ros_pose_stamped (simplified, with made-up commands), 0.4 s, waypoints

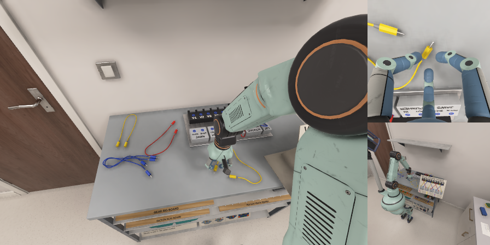R 366 31 905, 1 0 -100, 52 86 0, 28, tips 0 -22 147, 19 11 147, -19 11 146. Base. Camera 52 202 1523, 67 -7 -74, -10 -99 0
pose: {position: {x: 0.3660, y: 0.0306, z: 0.9050}, orientation: {x: 0.268, y: 0.963, z: 0.000, w: 0.005}}
gripper: {position: 0.0275}
thumb: {thumb_x: 0.0000, thumb_y: -0.0217, thumb_z: 0.1468}
index: {index_x: 0.0191, index_y: 0.0109, index_z: 0.1465}
middle: {middle_x: -0.0187, middle_y: 0.0108, middle_z: 0.1461}
base: {forward: 0.0000, left: 0.0000, turn_left: 0.000}

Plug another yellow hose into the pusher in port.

pose: {position: {x: 0.3656, y: 0.0306, z: 0.8896}, orientation: {x: 0.273, y: 0.962, z: 0.000, w: 0.006}}
gripper: {position: 0.0227}
thumb: {thumb_x: 0.0000, thumb_y: -0.0207, thumb_z: 0.1468}
index: {index_x: 0.0180, index_y: 0.0109, index_z: 0.1465}
middle: {middle_x: -0.0197, middle_y: 0.0108, middle_z: 0.1471}
base: {forward: 0.0000, left: 0.0001, turn_left: 0.000}
